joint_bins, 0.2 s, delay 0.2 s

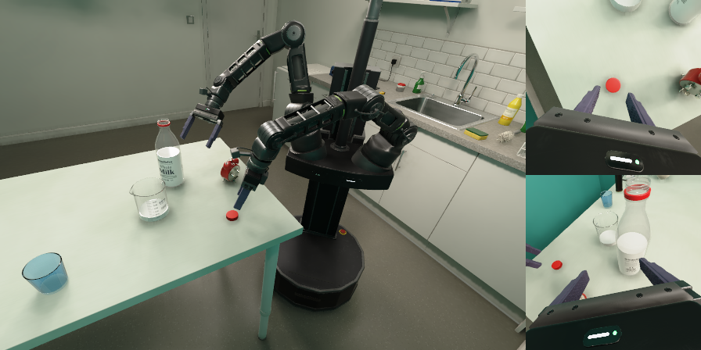R joints 33 -20 -40 128 50 36 69, 301 -572 1017, 74 -16 -65, -16 -98 6, 110. L joints -48 68 -5 53 2 57 144, 496 -321 936, 5 -34 -94, -99 -15 0, 58. Torso joints 544. Camera 1156 -100 1516, -80 -18 -57, -26 96 6

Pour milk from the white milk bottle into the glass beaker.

124 146 112 121 151 146 115 255 128 128 128 128 128 128 128 134 128
